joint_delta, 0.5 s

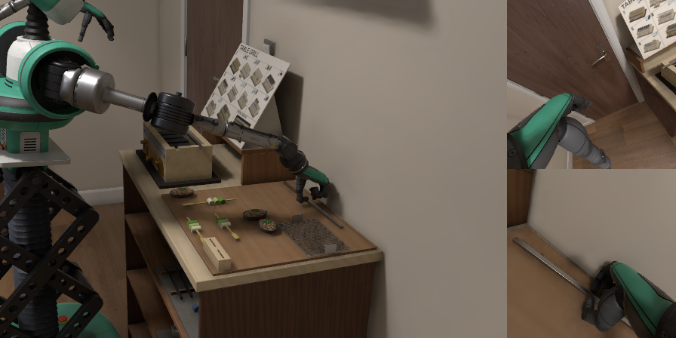R joints 82 47 -100 42 99 -29 0, 672 -464 835, 5 0 -100, 99 -9 5, 6, tips 18 31 105, 18 60 106, 6 44 73, -10 41 65, -21 39 59. L joints 78 111 -45 108 104 -78 3, 364 497 1189, 0 0 -100, -100 0 0, 96, tips 15 12 123, 21 -106 124, 4 -106 125, -13 -107 122, -28 -104 102. Torso joints 273. Base. Camera -363 -1726 1525, 51 79 -34, 84 -53 5

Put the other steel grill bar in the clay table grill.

R478481516466516508473505t500499501i499504503m500500502r500500501l501500501 L500499501500499500501500 B500500500
